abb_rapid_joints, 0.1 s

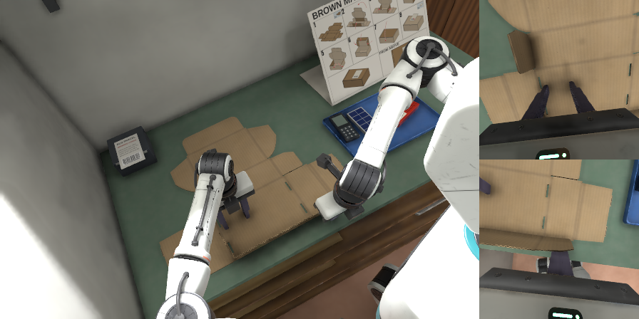R joints 101 12 -98 120 -93 87 -56, 336 -15 22, 20 -6 -98, -29 -96 0, 0. L joints 93 33 -94 86 93 -88 36, 516 167 15, 0 0 -100, -29 -96 0, 53. Torso joints 294. Base. Camera 146 326 833, 50 -30 -81, -67 -72 -15
T_ROB_R: MoveAbsJ [100.9,12.3,-97.7,120.0,-93.2,87.0,-55.5], vmax, fine, tool0;
T_ROB_R: g_MoveTo 0.0;
T_ROB_L: MoveAbsJ [93.2,33.0,-94.2,85.6,92.9,-87.8,35.8], vmax, fine, tool0;
T_ROB_L: g_MoveTo 53.4;
Set_torso [293.8];
Set_base [0.0,0.0,0.0];

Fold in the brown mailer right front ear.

T_ROB_R: MoveAbsJ [100.4,15.1,-98.2,116.0,-93.7,86.2,-62.4], vmax, fine, tool0;
T_ROB_L: MoveAbsJ [91.4,32.6,-95.1,84.8,92.0,-86.0,35.3], vmax, fine, tool0;
T_ROB_L: g_MoveTo 53.6;
Set_torso [292.5];
Set_base [0.0,0.1,0.0];
